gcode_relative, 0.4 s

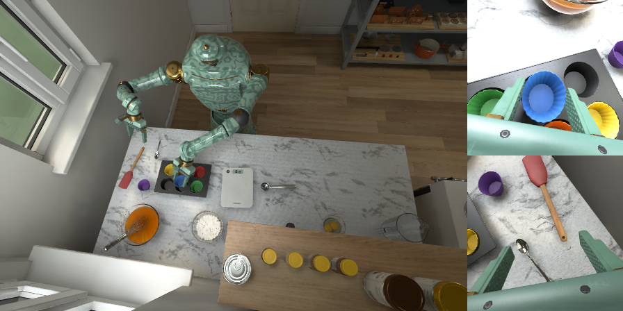R 517 -392 1013, 47 -17 -87, -36 -93 -1, 91. L 720 -126 945, 56 -34 -75, -51 -86 1, 56. Base. Camera 1008 290 2055, -38 -12 -92, -12 99 -8

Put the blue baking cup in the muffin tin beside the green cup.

T2 G91 G1 X6.5 Y-3.6 Z-13.8 A0.0 B0.0 C0.0 S54.5
